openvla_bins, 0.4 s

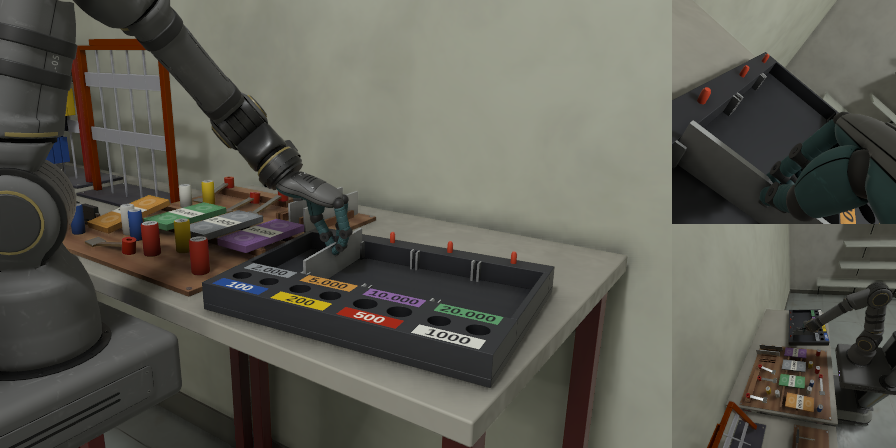R -1 29 859, 21 92 33, 82 2 -57, 0, tips 13 33 105, 18 43 106, 4 44 105. Base. Camera 324, -1 -96 -29

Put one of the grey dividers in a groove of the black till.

128 131 129 128 128 128 0 128 128 128 128 129 129 128 128 128 128 128 128
